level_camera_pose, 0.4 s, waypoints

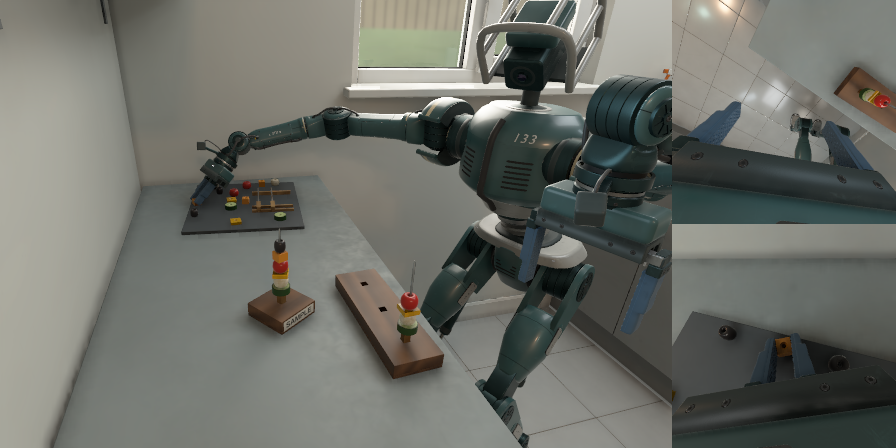R -397 480 1180, -56 71 -43, -60 0 80, 20. L 285 276 417, 0 100 0, -59 0 80, 110. Base. Camera 508, 1 42 91, 100 -3 0
R401620545444571457440500580020 L571569354500600500441500580110 B500500500

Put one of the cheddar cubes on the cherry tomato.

R403607543444571456438500579018
